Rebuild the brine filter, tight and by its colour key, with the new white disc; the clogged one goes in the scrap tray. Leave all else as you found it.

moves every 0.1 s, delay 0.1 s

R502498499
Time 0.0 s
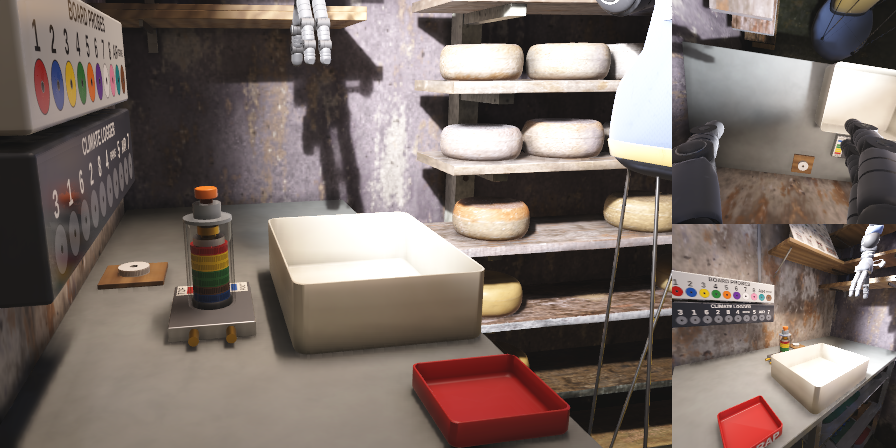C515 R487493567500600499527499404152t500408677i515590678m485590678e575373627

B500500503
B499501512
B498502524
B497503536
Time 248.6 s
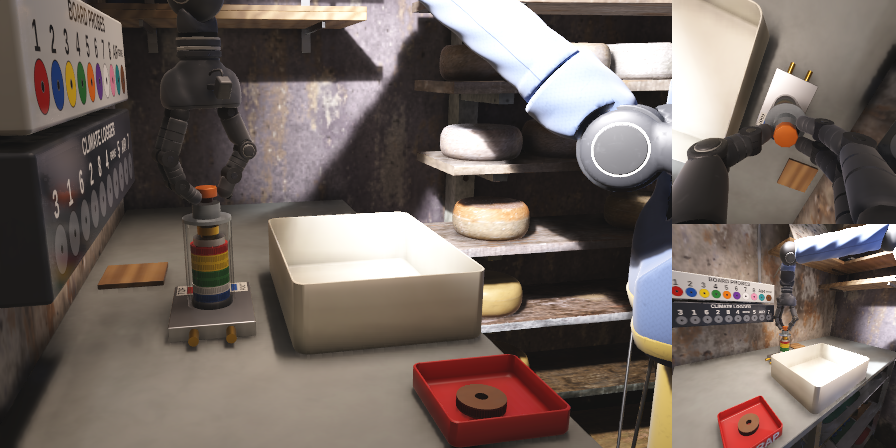C515 R455541467500600500419501442030t500473676i515525678m485526678e529438548

R501498501500448500500t500499500e508486490
R501499501500449500500t500499500
R501498500500449500500t500499500
R501498500500448500500e509487487
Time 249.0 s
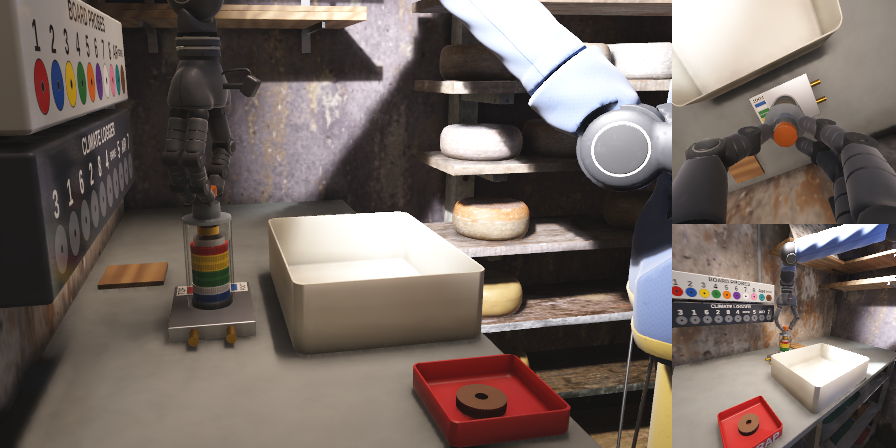C515 R454541467500600501481501402033t500472676i515527678m485527678e533432544

R500497500499448500500
R501498500500448500500e510486485
R501498500500449500500
R501498499500449500500
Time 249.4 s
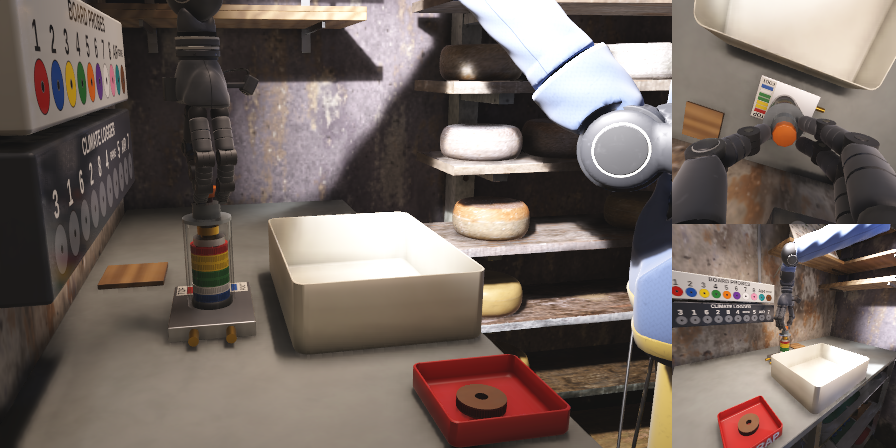C515 R454541467500600500554500416033t500471676i515527678m485527678e538425539

R501498500500448500500e510487482
R501498500500446500500
R501498500499447500500
R502498500499449500500
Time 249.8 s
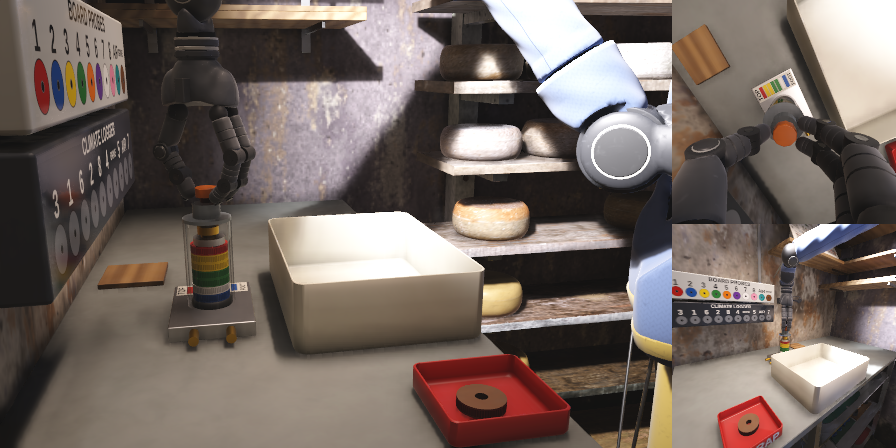C515 R454541466500600500597500477033t500471676i515527678m485527678e544418531

R502498500500451500500e501497493
R502498499500451500500e496502498
R501499499500451500500e494504501
R502499500500450500500e496503500
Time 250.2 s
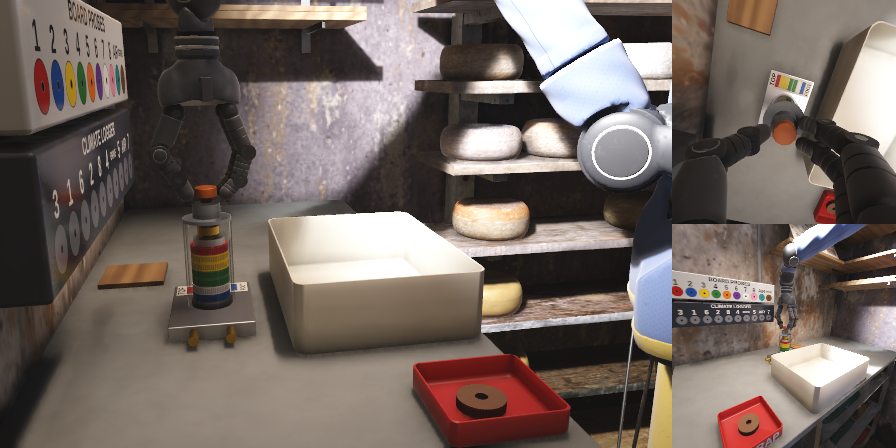C515 R454541466500600500588500548033t500471676i515527678m485527678e546416528

R503498500500450500500e496502500
R503497500500451500500e496502500
R502498500500451500500e496502500
R502499500500451500500e495503499
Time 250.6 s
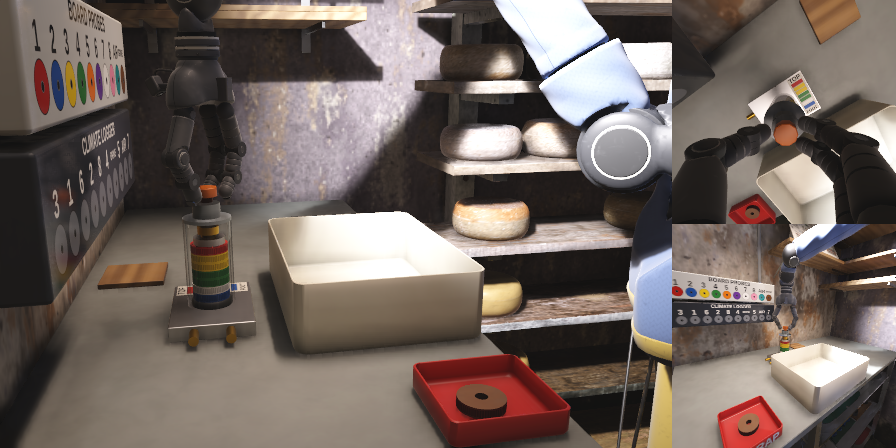C515 R454541466500600500534500594033t500471676i515527678m485527678e546416528

R502499500500451500500e496503499
R502498500500450500500e496503500
R502498501500450500500e496503500
R502498501500452500500e495502500
